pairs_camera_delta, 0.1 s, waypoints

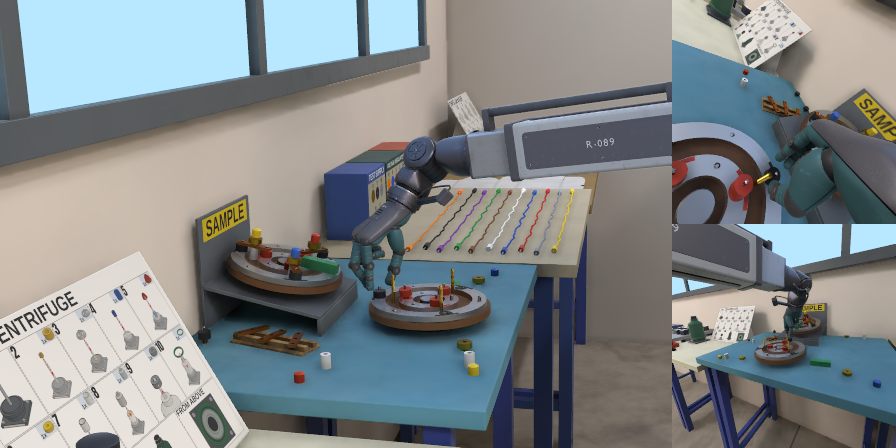R 76 98 1671, 5 98 21, -91 12 -39, 25, tips 15 28 122, 24 69 124, 6 68 123, -8 31 76, -18 32 69. Base. Camera 1369, -4 -98 -21

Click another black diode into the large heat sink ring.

position x=+0 y=-17 z=-4 rotation rx=+0.0 ry=+0.0 rz=+0.1 grip=+8 thumb thumb_x=+0 thumb_y=-5 thumb_z=+0 index index_x=+0 index_y=+1 index_z=-1 middle middle_x=+0 middle_y=+3 middle_z=+0 ring ring_x=-1 ring_y=+1 ring_z=+2 little little_x=+0 little_y=+0 little_z=+1 | base forward=+0 left=+0 turn_left=+0.0
